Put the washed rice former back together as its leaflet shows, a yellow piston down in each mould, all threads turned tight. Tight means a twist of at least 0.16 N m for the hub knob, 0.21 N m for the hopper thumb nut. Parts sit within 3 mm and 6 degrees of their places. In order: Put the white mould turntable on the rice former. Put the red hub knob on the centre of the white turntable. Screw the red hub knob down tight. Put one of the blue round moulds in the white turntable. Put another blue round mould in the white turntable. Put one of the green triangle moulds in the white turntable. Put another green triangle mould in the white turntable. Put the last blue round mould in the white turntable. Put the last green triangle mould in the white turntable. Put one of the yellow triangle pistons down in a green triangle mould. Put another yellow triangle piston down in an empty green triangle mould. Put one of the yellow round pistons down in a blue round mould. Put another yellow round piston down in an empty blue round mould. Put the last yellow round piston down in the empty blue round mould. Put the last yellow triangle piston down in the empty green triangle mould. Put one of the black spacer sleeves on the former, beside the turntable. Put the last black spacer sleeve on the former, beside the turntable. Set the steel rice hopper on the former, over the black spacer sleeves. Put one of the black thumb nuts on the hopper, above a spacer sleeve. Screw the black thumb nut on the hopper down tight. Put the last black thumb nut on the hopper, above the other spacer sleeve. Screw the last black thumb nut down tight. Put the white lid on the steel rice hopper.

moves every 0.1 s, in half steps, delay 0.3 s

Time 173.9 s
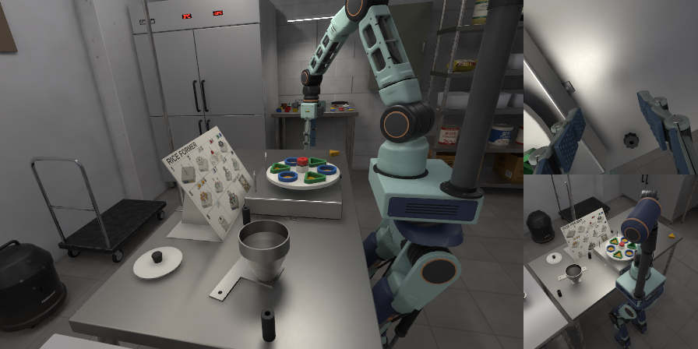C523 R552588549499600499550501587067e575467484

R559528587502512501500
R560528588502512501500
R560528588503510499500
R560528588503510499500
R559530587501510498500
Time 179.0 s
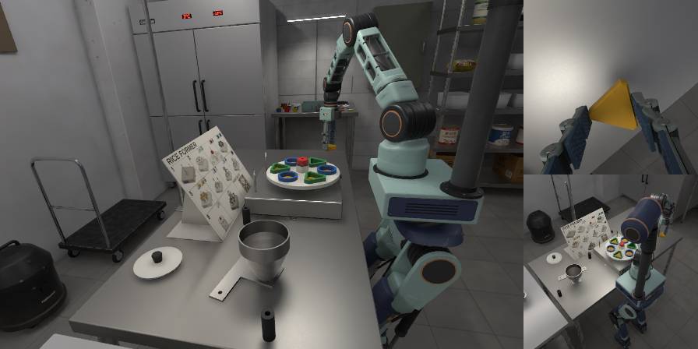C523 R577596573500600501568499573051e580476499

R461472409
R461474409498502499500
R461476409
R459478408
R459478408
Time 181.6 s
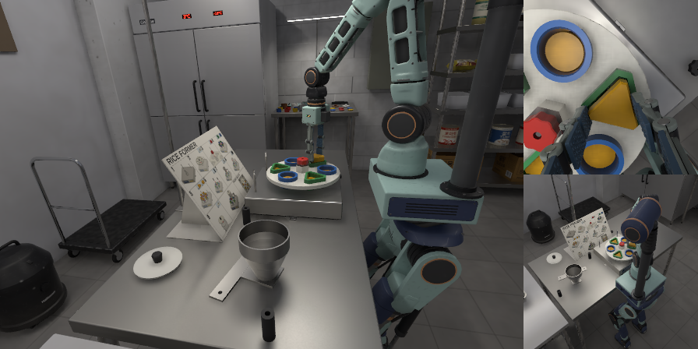C523 R546585503500600500570500571051e587455453

R498502499
hold
hold
R500502500500500500517
hold
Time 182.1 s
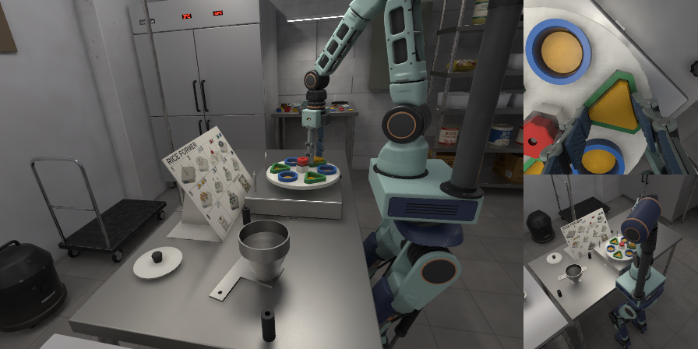C523 R546587503500600500570500571051e586455454

hold
hold
hold
hold
hold
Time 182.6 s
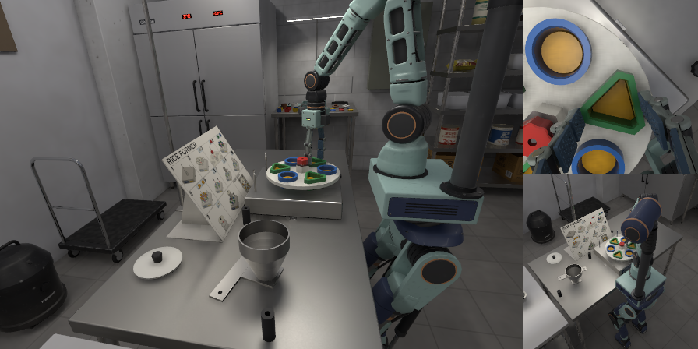C523 R546587503500600500570500571068e586455454

hold
R502500501
R503500502
R505498503
R507498505
R507500505
R505500503
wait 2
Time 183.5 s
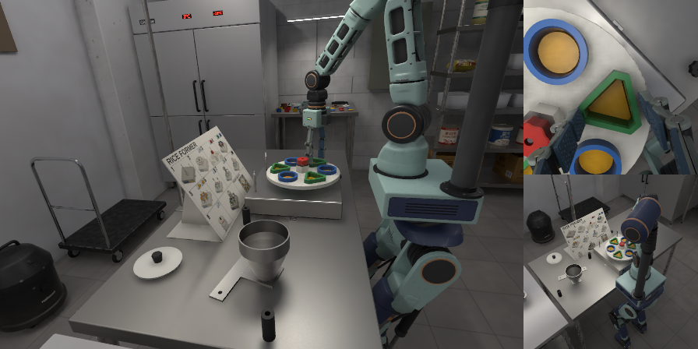C523 R547587504500600500570500571068e586455454

R500500500500500500460
R499500502500500500460
R500500500500500500460
R500500500500500500460
R500500500500500500460
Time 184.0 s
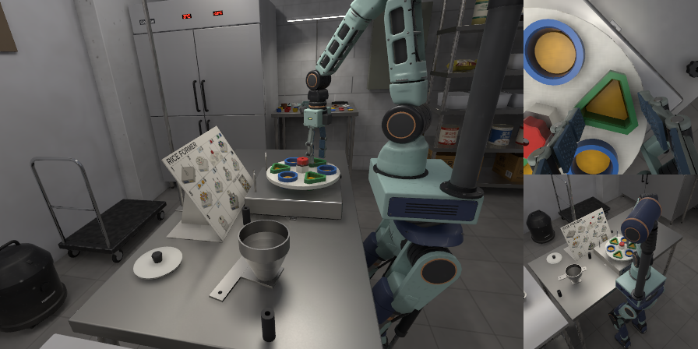C523 R548587505500600500570500571061e586455454

R500500500500500500464
hold
R500500500
hold
R500504500
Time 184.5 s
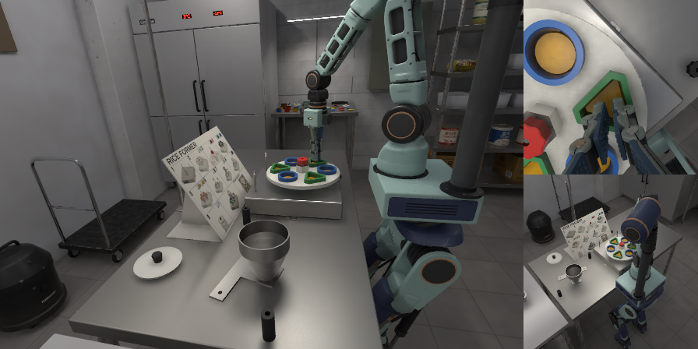C523 R548586505500600500570500571000e586455454

R500508500
R500512500
R500514500
R500516500
R500516500
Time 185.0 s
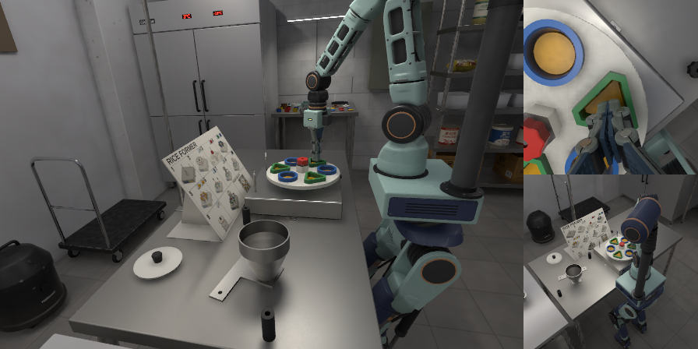C523 R547588505500600500570500571000e585455455

R500512500
R500508500
hold
hold
R500490500
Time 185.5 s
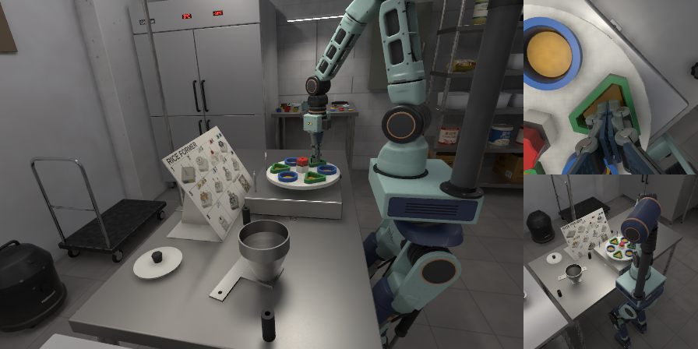C523 R547591505500600500570500571000e583456457

R499474497
R493452493
R481438485500502500509
R460440470
R442452457498502499518
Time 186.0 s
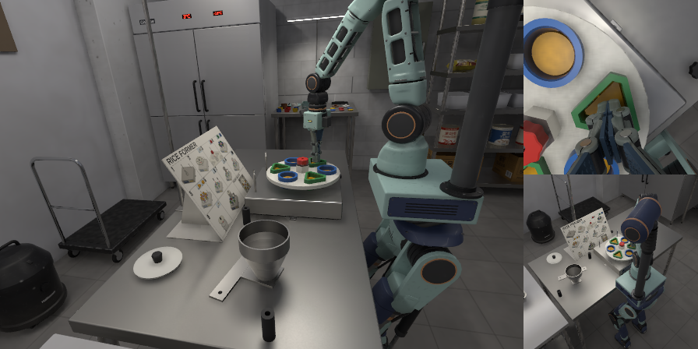C523 R547586504499600500570500571000e587455453

R428472445498504499500
R418488436500506500511
R417498433500506500500
R416502435499504502509
R415506436499504502500
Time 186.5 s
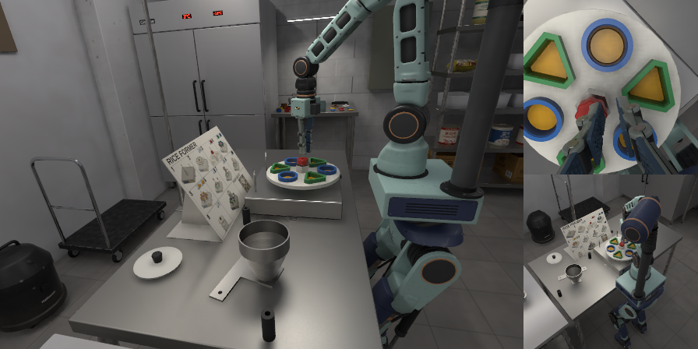C523 R531575491500600501573499569023e588454448

R415510433499504502508
R416512435499504502500
R415514433499504502505
R416518435499504502500
R421526438499504502500
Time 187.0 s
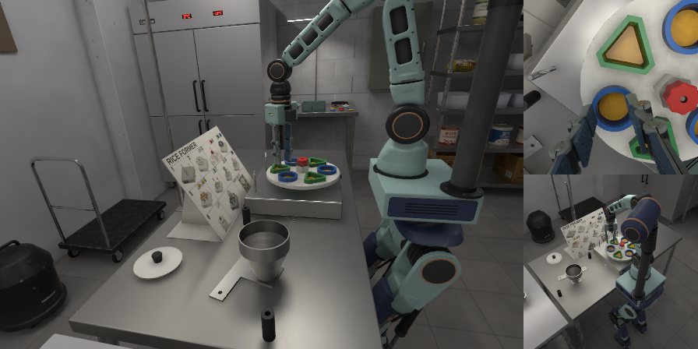C523 R508577473501600501575499566039e576457450

R428542445499504502500
R433558449499504502500
R441570455499504502500
R450572463
R464556475501502503500
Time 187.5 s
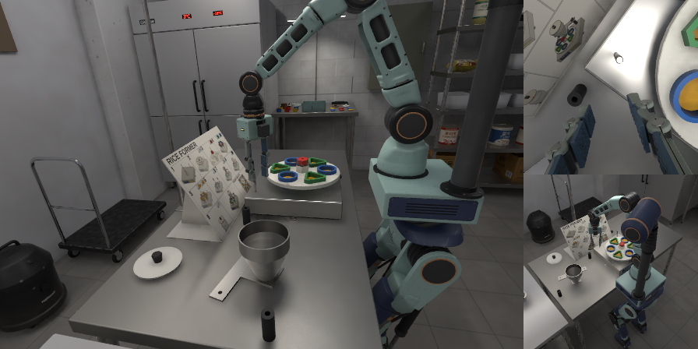C523 R487586457501600500578499562043e557464451

R477536484
R491516492
hold
R500500500499500502500
hold
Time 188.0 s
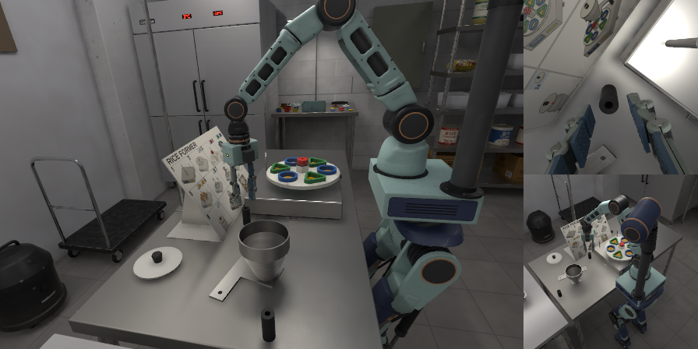C523 R478599450501600501579499561043e544471449

hold
R500506500
R501516498
R502528497
R501534496
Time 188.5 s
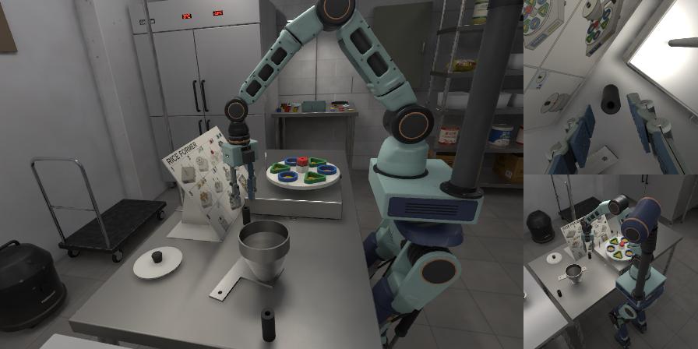C523 R478600450500600500579500561043e544471450

R501536498
R500534500
R500524500
R500516500
R500508500
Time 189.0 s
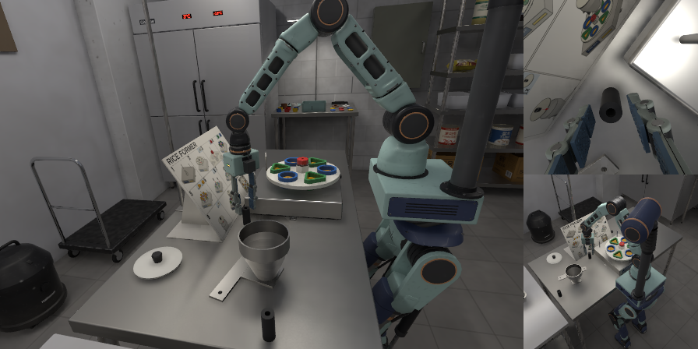C523 R478608450500600500579500561043e539475450

hold
hold
R500500500500500500460
R500500500500500500460
R500500500500500500460
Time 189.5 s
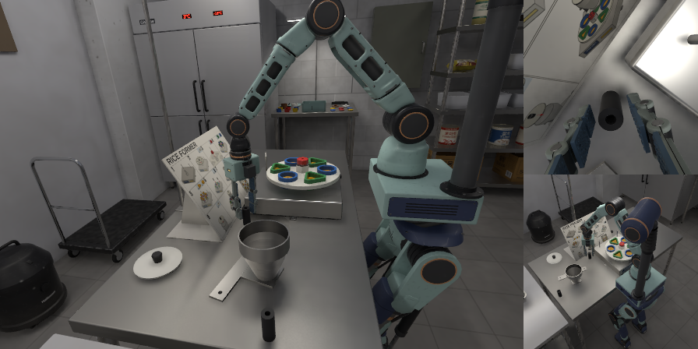C523 R478611450500600500579500561043e538476450

R500500500500500500466
hold
hold
hold
hold
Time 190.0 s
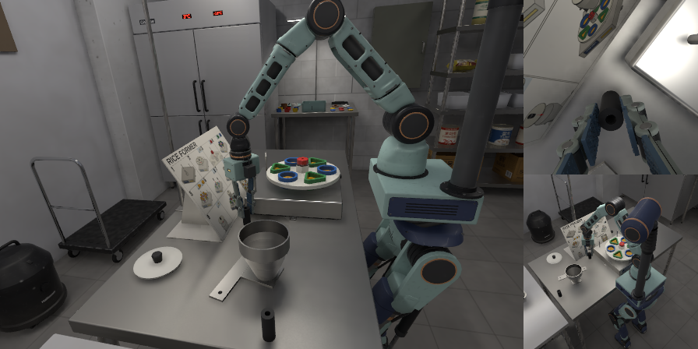C523 R478611450500600500579500561026e538476450

R500486500
R502470501
R505448511
R506430523
R507414539500498500500
R509410547498496499500
R510408553498496499500
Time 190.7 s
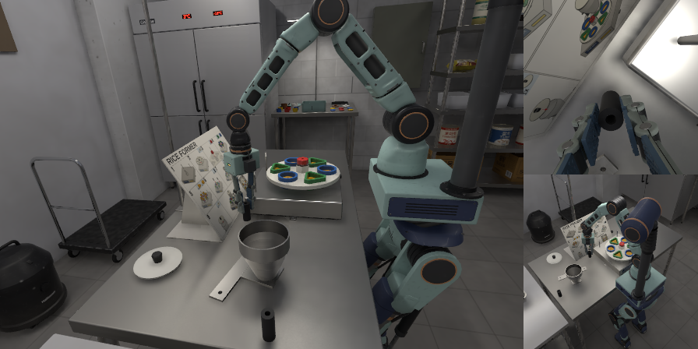C523 R479602451500600500579500561026e545471450

R513412555501496498500
R512418560501496498500
R513428565501496498500
R516448579500496500500
R518472590500494500500
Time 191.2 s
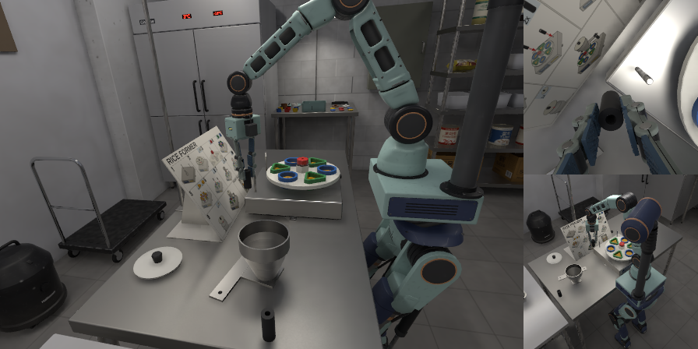C523 R482578465500600500577500564026e558463453

R519488599500494500500e507504536
R520496604501494498500
R522500605501494498500
R520502604502494501500
R520500601502494501500
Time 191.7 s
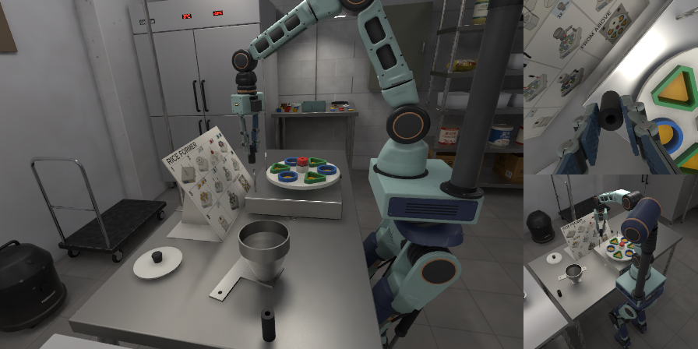C523 R486568488500600499574501568026e562463461

R521500592500494500500
R515500569500494500500
R510500546
R504500519
R501500503503500499500
